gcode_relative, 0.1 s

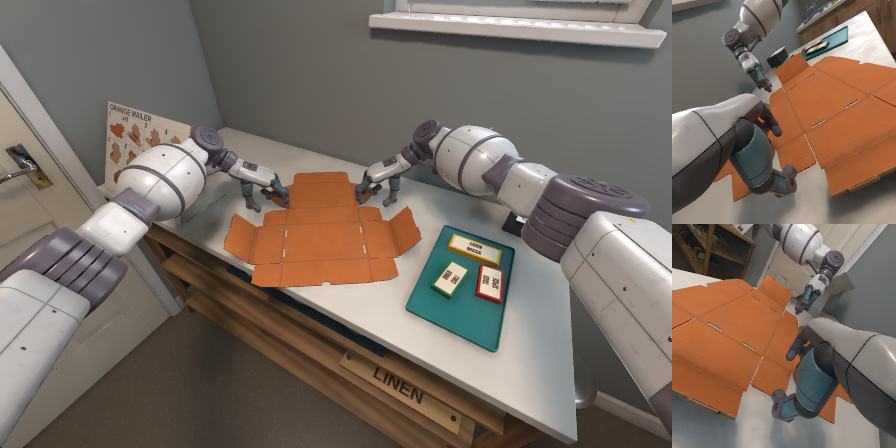R 899 -153 921, 0 17 -99, -2 99 17, 38, tips 22 18 143, 23 98 145, 8 54 93. L 888 172 923, 1 -17 -99, -2 99 -17, 38, tips 23 -18 143, 22 -99 145, 8 -54 93. Base. Head -2 42. Camera 192 -3 1465, 75 -3 -67, -4 -100 0

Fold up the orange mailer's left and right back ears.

T1 G91 G1 X0.0 Y1.1 Z-7.8
T2 G91 G1 X0.0 Y-0.5 Z-8.3 A0.0 B0.0 C0.0 S38.3
